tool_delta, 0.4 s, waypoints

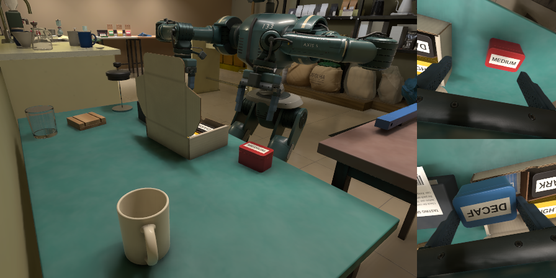R -100 236 996, -6 100 -4, 70 1 -72, 93. L 143 247 774, -18 97 -17, 70 0 -71, 110. Base. Camera 397, 1 40 92, 100 -2 0

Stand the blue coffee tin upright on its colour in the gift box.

R483545513499500501494 L500500500500500500500 B500500500
